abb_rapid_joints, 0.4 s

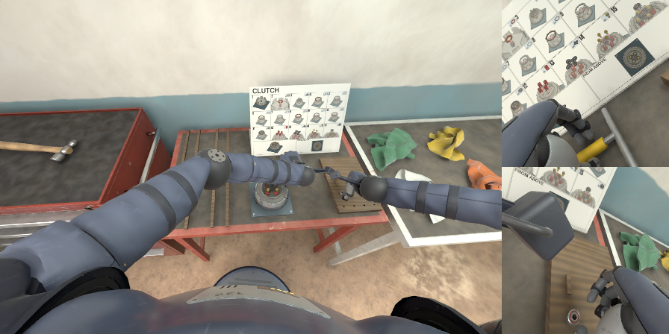R joints 74 63 -115 111 22 -58 103, 482 -331 848, 0 0 -100, 93 -37 0, 19, tips 17 23 106, 17 71 107, 6 44 74, -10 40 66, -21 39 60. L joints 65 -16 -115 49 24 -66 109, 601 -130 820, 25 3 -97, -96 -15 -25, 23, tips 15 -28 124, 24 -66 126, 6 -67 126, -10 -40 63, -22 -39 56. Torso joints 771. Base. Camera 122 6 1472, 58 5 -82, 8 -100 0
T_ROB_R: MoveAbsJ [74.3,63.4,-115.4,111.5,21.9,-57.6,102.9], vmax, fine, tool0;
T_ROB_R: g_MoveTo 18.9;
T_ROB_R: Set_thumb [17.2,23.3,106.2];
T_ROB_R: Set_index [17.0,70.7,107.4];
T_ROB_R: Set_middle [6.1,43.6,74.4];
T_ROB_R: Set_ring [-9.7,40.2,66.4];
T_ROB_R: Set_little [-21.3,39.0,60.0];
T_ROB_L: MoveAbsJ [65.0,-16.0,-114.9,49.0,23.8,-66.2,108.6], vmax, fine, tool0;
T_ROB_L: g_MoveTo 23.4;
T_ROB_L: Set_thumb [15.3,-27.9,124.0];
T_ROB_L: Set_index [23.6,-66.1,125.6];
T_ROB_L: Set_middle [6.2,-66.6,125.7];
T_ROB_L: Set_ring [-10.1,-39.8,63.5];
T_ROB_L: Set_little [-21.7,-38.9,55.9];
Set_torso [770.7];
Set_base [0.0,0.0,0.0];

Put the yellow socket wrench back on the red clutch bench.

T_ROB_R: MoveAbsJ [74.5,63.4,-115.3,111.7,22.0,-57.8,102.8], vmax, fine, tool0;
T_ROB_R: g_MoveTo 19.0;
T_ROB_R: Set_thumb [17.2,23.1,106.3];
T_ROB_R: Set_index [16.9,70.9,107.5];
T_ROB_R: Set_middle [5.6,43.6,74.2];
T_ROB_R: Set_ring [-9.8,39.6,65.8];
T_ROB_R: Set_little [-20.9,38.8,60.4];
T_ROB_L: MoveAbsJ [66.5,-11.8,-106.5,54.8,26.6,-68.9,100.7], vmax, fine, tool0;
T_ROB_L: g_MoveTo 28.4;
T_ROB_L: Set_thumb [14.7,-24.3,124.8];
T_ROB_L: Set_index [23.6,-65.7,125.9];
T_ROB_L: Set_middle [6.7,-66.5,125.7];
T_ROB_L: Set_ring [-10.1,-40.0,65.9];
T_ROB_L: Set_little [-20.7,-39.1,58.4];
Set_torso [769.5];
Set_base [0.2,0.0,0.0];
